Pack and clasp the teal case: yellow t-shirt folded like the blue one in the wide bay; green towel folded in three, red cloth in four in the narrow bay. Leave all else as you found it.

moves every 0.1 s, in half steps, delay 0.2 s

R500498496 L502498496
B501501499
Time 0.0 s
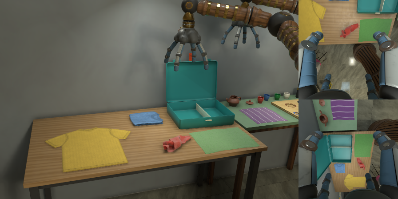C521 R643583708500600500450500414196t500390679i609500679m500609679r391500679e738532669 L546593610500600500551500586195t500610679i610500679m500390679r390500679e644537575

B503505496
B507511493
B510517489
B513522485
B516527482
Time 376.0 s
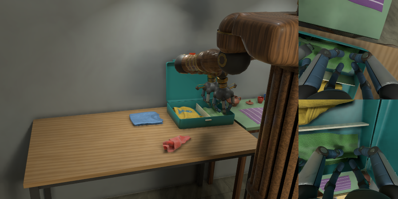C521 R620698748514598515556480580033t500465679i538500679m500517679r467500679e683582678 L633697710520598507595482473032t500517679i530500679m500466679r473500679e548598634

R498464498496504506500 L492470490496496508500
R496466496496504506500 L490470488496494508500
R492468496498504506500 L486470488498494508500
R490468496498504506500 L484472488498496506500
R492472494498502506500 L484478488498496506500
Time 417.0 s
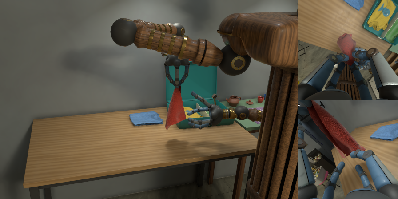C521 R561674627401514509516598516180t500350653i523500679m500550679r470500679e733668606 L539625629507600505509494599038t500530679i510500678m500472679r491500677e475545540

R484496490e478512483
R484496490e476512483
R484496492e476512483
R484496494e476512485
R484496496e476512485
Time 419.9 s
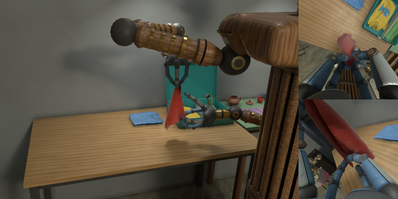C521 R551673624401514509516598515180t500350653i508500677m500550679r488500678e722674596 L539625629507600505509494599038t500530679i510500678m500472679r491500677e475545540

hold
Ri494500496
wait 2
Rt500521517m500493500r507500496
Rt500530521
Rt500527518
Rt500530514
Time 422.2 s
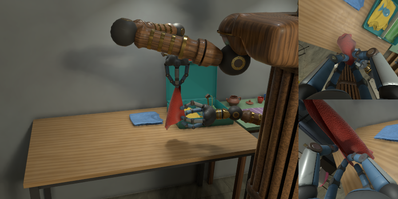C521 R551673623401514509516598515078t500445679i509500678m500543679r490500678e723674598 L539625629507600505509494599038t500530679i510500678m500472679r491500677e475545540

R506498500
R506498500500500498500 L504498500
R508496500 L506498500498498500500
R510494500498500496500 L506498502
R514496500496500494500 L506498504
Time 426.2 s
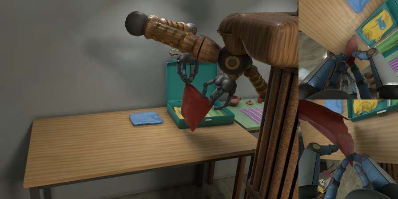C521 R588650625454587518565546439078t500445679i509500678m500543679r490500678e694657637 L557629655503600496476504597038t500530679i510500678m500472679r491500677e487541581

R496484488494518490500e468430571 L514504512500494500500
R496486488494516490500e470420573 L514504512498494500500
R496484490494516492500e470422565 L514506512498494502500
R496484492494516492500e471428553 L514508512
R494486494494516492500e471434543 L512506512
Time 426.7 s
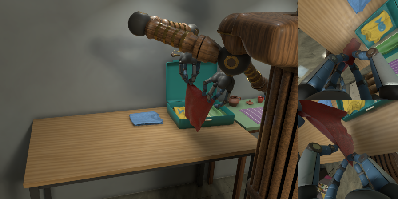C521 R587646622466592521557537427078t500445679i509500678m500543679r490500678e684638655 L560631659502600495471506596038t500530679i510500678m500472679r491500677e490542587

R494486492494516492500e471440533 L512506510
R494488494494516494500e475446527 L512506508
R494488496496514494500e477452523 L512506510
R494488496496514494500e476460517 L512506510
R494488498496514496500e480464513 L512506510
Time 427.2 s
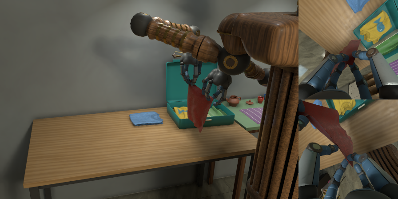C521 R585643621476595521548530417078t500445679i509500678m500543679r490500678e675621663 L563633662502600495471506596038t500530679i510500678m500472679r491500677e492543591

R494490498496514496500e484468512 L512508508
R496490500498512496500e486470510 L510508508
R496490500498512496500e486474508 L508506506
R496492500498510496500e488476508 L508504506
R496494500498510498500e492474508 L510504506
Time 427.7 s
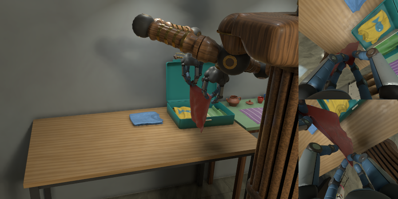C521 R583640621483596521537526411078t500445679i509500678m500543679r490500678e669612666 L565636665502600495471506596038t500530679i510500678m500472679r491500678e494545594

R498494500498510498500e496474510 L510504506
R498494500498508498500e494474508 L508504504
R498494500500506498500e496474510 L506504504
R500494500500506498500e500474510 L506502504
R500496498500506500500e502474510 L506502502
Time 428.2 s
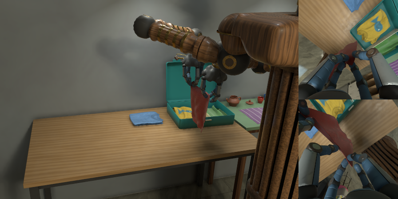C521 R582639621488597521530524408078t500445679i509499678m500543679r490500678e666605668 L566638667502600495471506596038t500530679i510500678m500472679r491500678e495546597

R500496498500504500500e502474510
Re504474510 L504500500
Re506478508
hold
hold
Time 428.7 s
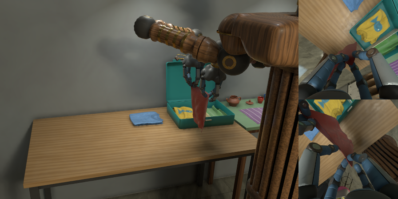C521 R581638622489597522528524407078t500445679i509499678m500543679r490499678e665598671 L567638668502600495471505596039t500530679i510500678m501472679r491500678e495547597

hold
R502498498500502500500
hold
hold
B494502500
B482507499
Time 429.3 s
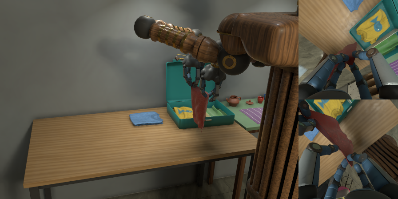C521 R581638622489597522527524407078t500445679i509499678m500543679r490499678e665597671 L567638668502600495471505596039t500530679i510500678m501472679r491500678e495547597

B468512499
B457516499
B452519500
B454518500
B462515499
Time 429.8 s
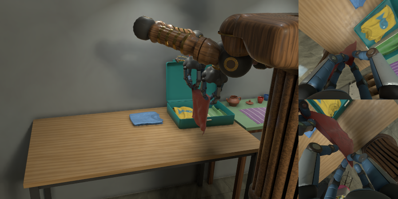C521 R581638605489597521527524407078t500445679i509499678m500543679r490499678e663597651 L566638652502600495471506596039t500530679i510500678m501472679r491500678e494546578

R504504512498500500500 B475509499
B490504499
hold
hold
hold
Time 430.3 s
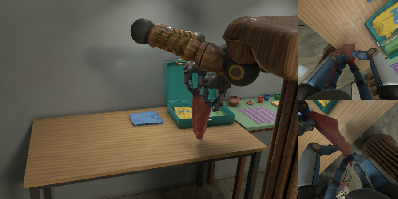C521 R580639590489597521527523407078t500445679i509499678m500543679r490499678e665598639 L565638637502600495471505596039t500530679i510500678m501472679r491500678e494547567

hold
hold
hold
hold
hold
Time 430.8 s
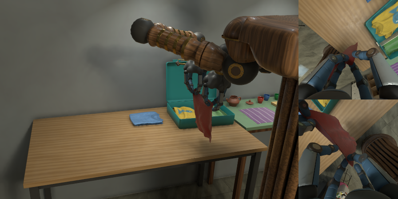C521 R579638590489597521527524407078t500445679i509499678m500543679r490499678e663597639 L565638636502600495471505596039t500530679i510500678m501472679r491500678e493547566

hold
hold
hold
hold
hold
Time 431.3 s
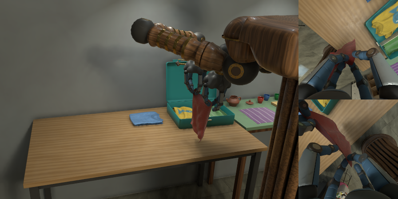C521 R579639590489597521527523406078t500445679i509499678m500543679r490499678e664598639 L565638637502600495471506596039t500530679i510500678m501472679r491500678e493547566

hold
hold
hold
hold
hold
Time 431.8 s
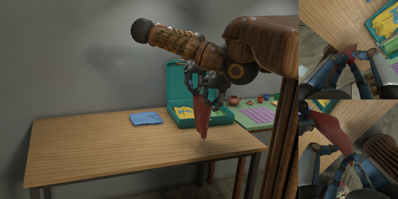C521 R579639590489597521527523407078t500445679i509499678m500543679r490499678e664598639 L565638637502600495471505596039t500530679i510500678m501472679r491500678e493547566

hold
hold
hold
hold
hold
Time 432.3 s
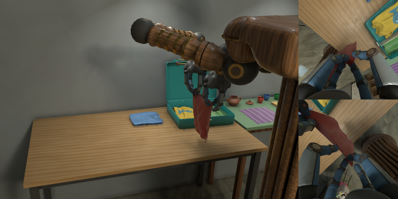C521 R579638590489597521527523407078t500445679i509499678m500543679r490499678e664598639 L565638637502600495471505596039t500530679i510500678m501472679r491500678e493547566

hold
hold
hold
R502504498e506492504 L502504498
R502508500e506482506 L502510500
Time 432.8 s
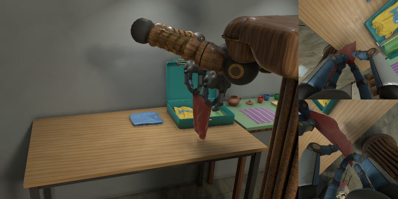C521 R579638590489597521527523407078t500445679i509499678m500543679r490499678e664598639 L565638637502600495471505596039t500530679i510500678m501472679r491500678e493547566

R502510500e506480506 L502514500
R502512500e508482506 L502518500498500500500
R502516500500500498500e506482506 L502520502
R502518502e508488506 L502522502
R502520502498500498500e510498504 L502524502500500500500
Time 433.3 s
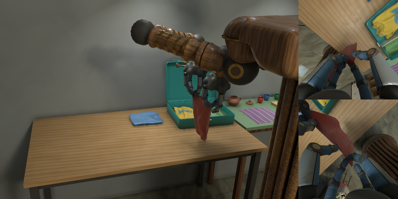C521 R579642591490597521527523407078t500445679i509499678m500543679r490499678e664592640 L565642637502600494471507596039t500530679i510500678m501472679r491500678e494550568

R502522500 L502526502
R502524500 L502528502498500500500
R502526502500500498500 L500530502
R500524502 L500530504498500500500
R500524500 L500530502
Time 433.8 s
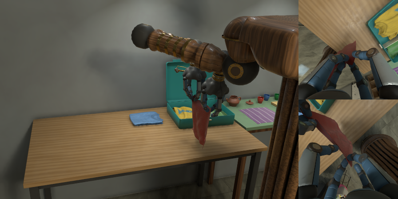C521 R579649592492598521527522406078t500445679i509499678m500543679r490499678e665594640 L565651638502600492471508595039t500530679i510500678m501472679r491500678e494555569

R502524500498500498500 L502528502
R502520500 L504524502498500500500
R504518498 L504520500
R508516500500498502500 L508516500498500504500
R516512502498498506500 L516512502500500506500
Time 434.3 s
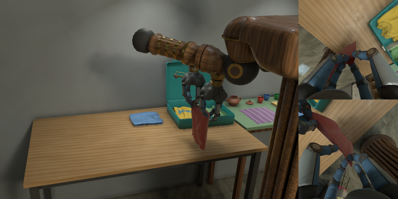C521 R578656592494598520528521406078t500445679i509499678m500543679r490499678e666597640 L564659639503599490472511595039t500530679i510500678m501472679r491500678e495559572

R526508505498500508500 L526510507500500506500
R536508507498500506500 L534508509498500506500
R542508507498498506500 L540508509498500508500
R544508509498498508500 L544508509500500508500
R546508509498500506500 L546506511500500506500
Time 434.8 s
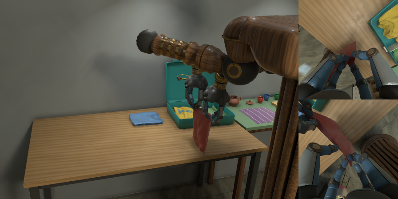C521 R585659594488598518528521406078t500445679i509499678m500543679r490499678e678600642 L571662641497599488471511595039t500530679i510500678m501471680r491499678e502560580

R548508509498500506500 L548506511498500506500
R546508511498500506500 L546508511498500508500
R544510511498500506500 L542510511500500508500
R540512507498500506500 L538512509500500506500
R536512507500500506500 L534514507500500506500
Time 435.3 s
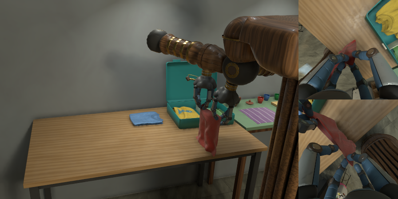C521 R596661598482597516527520406078t500445679i509499678m500543679r490499678e696603643 L582664644491599486470511595039t500530679i510500678m501471680r491499678e514561590

R534514507500498506500 L532514507500500506500
R532516507498498504500 L532514507500502506500
R532518507498500504500 L532516507498502506500
R532518507498500506500 L530518507498500506500
R532518507498500506500 L530518507500500504500
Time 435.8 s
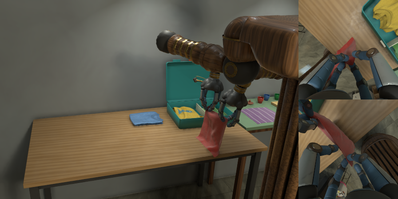C521 R605666600477596514527521406078t500445679i509499678m500543679r490499678e713607640 L591669647485598485471510595039t500530679i510500678m501471680r491499678e525564598

R532518507500500506500 L530518507500500504500
R530520505500500504500 L530520507500500506500
R530522505498498504500 L530520507500500506500
R530522505498498506500 L530520507500500506500
R530520507498500506500 L528522505500500506500
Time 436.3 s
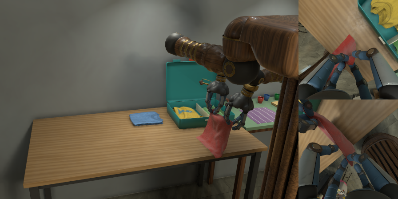C521 R614671603472595513526521406078t500445679i509499678m500543679r490499678e729609635 L599674649480597483470511595039t500530679i510500678m501471680r491499678e536568603

R530520505498500506500 L528522505500502506500
R530522505500500506500 L528520507500502504500
R530522507500500504500 L528520507500500504500
R528520507498500504500 L528520507500500506500
R528520507498500504500 L528520507500500506500
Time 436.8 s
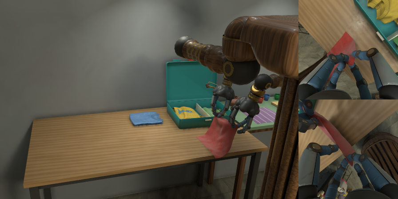C521 R623678606466593511525521405078t500445679i509499678m500543679r490499678e746611628 L608681652475595481470511595039t500530679i510500678m501471680r491499678e548573608

R530520507498500504500 L528520507500500504500
R530520505500498504500 L528520505500500504500
R528520505500498504500 L528520505500500504500
R526520505498500504500 L526518507500500504500
R528520505498500504500 L526518507500502504500
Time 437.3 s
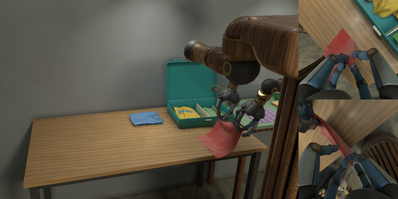C521 R630684608462592510525521405078t500445679i509499678m500543679r490499678e759611620 L615687654471593480469511595039t500530679i510500678m501471680r491499678e561578611

R528520505500500504500e541488473 L528520505500502504500
R528520505500500504500e537486475 L526520505500500504500
R526520505498500504500 L524520507500500504500
R524518505498500504500 L522520505
R524518505500500504500 L522516505502500504500
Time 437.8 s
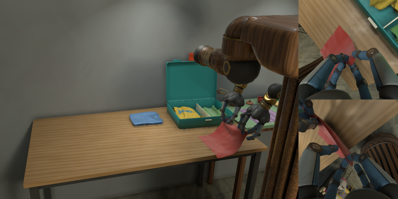C521 R639690610458590509524520405078t500445679i509499678m500543679r490499678e770609612 L623693657467592478469511594039t500530679i510500678m501471680r491499678e573584612

R520516505500500504500 L518514504
R518514500 L518514502500502502500
R516512502500500502500 L516512502500502502500
R514510502 L514510502500500502500
R514510500498500502500 L512508502
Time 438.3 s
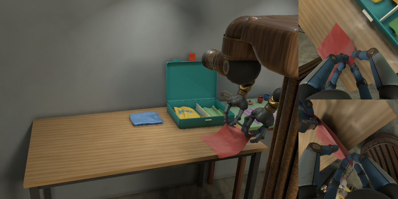C521 R644695612456589508524520405078t500445679i509499678m500543679r490499678e776607606 L629697658464591478469511595039t500530679i510500678m501471680r491499678e583588612

R512508500 L510508500502500502500
R508506500 L508506500
R506504500 L506504500
R502502498 L502502498500500500500
hold
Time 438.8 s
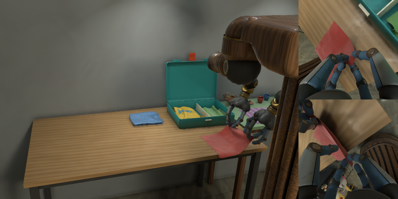C521 R647697613454589507524520405078t500445679i509499678m500543679r490499678e779606604 L632700659463590478469510594039t500530679i510500678m501471680r491499678e588591611

hold
hold
R500498498500498502500
hold
L496498496
L494498496
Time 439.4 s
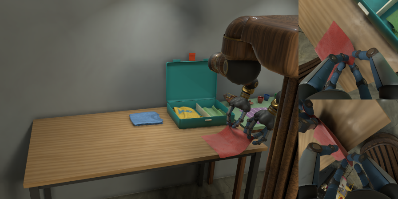C521 R647698613454588507524520405078t500445679i509499678m500543679r490499678e779605603 L632700659463590478469510594039t500530679i510500678m501471680r491499678e589591611

hold
hold
R498498496
hold
R496498496502502498500 L496498498
R494498496502502496500 L494498496502500498500
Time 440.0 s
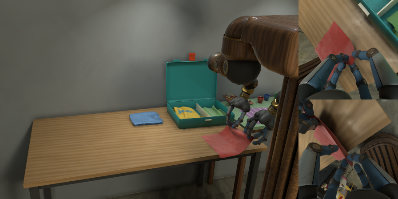C521 R647698613454588507524520405078t500445679i509499678m500543679r490499678e779606603 L631700659463590478469510594039t500530679i510500678m501471680r491499678e588591611

R490498496502500494500 L490496496502500494500
R488498494502500494500 L488496496502500492500
R486498494502500492500e477504525 L486498494502500492500
R486498494502500490500e471506529 L486498494502500492500
R482498492502502490500e467510529 L482498494502498490500
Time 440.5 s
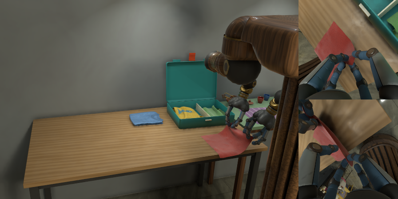C521 R646698613457590508524520405078t500445679i509499678m500543679r490499678e775608607 L630700659466592479469510595039t500530679i510500678m501471680r491499678e581589611

R480498491502502488500e461516531 L482498494502498488500
R478498491504500486500e455516535 L478498493504500488500
R476498491504500486500e449514539 L478498493504500486500
R476498489504502486500e445516539 L476498491504498484500
R476500489504502486500 L476498491504498484500
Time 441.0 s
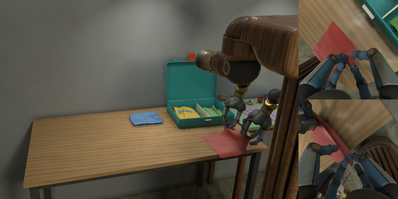C521 R641698611467594511526520406078t500445679i509499678m500543679r490499678e764612615 L625700657476595482470510595039t500530679i510500678m501471680r491499678e567587611

R476498491504502484500 L478496493504500486500
R476498489504502484500 L478498493504500486500
R476498489504502486500 L478498491504498486500
R476498491504502486500 L476498491504498484500
R476498491504500486500 L478498493504500484500
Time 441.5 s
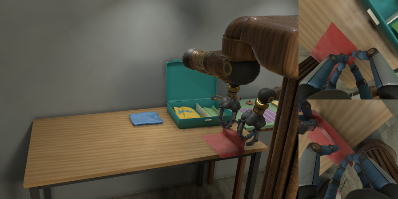C521 R635698609482597516527520406078t500445679i509499678m500543679r490499678e747617624 L619700655490599487471510595039t500530679i510500678m501471680r491499678e551586607

R476500489504500484500 L478500491502500486500
R476500489504502484500 L478500491502498486500
R476500491504502486500 L476500493504498484500
R478502491504502486500 L478500493504498484500
R478502489504502484500 L478500491504500486500
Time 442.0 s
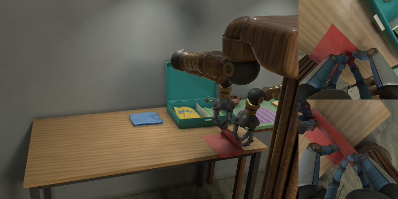C521 R629698608494598520528520406078t500445679i509499678m500543679r490499678e728620631 L615701654503599490471511595039t500530679i510500678m501471680r491499678e536588601

R478504489504502484500e428502516 L478502491504500486500
R476504491504500486500e427490518 L478504493504498486500
R476504491504500486500e427484520 L478504493504498486500
R478506491504502486500e426486516 L480504493504500484500
R478506491504502486500e428484514 L480504493504500484500
